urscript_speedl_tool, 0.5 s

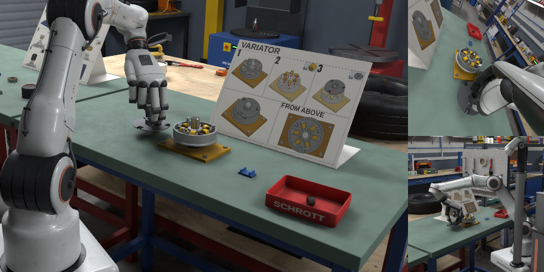R -125 461 1346, 0 100 1, 43 1 -90, 26, tips 22 44 176, 34 90 178, 9 92 178, -14 58 85, -30 57 77. Base. Camera 1376, 2 36 93, 100 -6 0

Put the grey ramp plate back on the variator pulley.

speedl(in_tool([0.069, 0.129, -0.126, 0.01, 0.00, 0.03]), a=5)
rq_move(235)
set_thumb([0.000, 0.002, -0.001])
set_index([0.000, 0.000, 0.000])
set_middle([0.002, -0.002, -0.001])
set_ring([-0.002, 0.004, -0.007])
set_little([-0.002, 0.002, -0.006])
set_base([0.000, 0.000, 0.000])
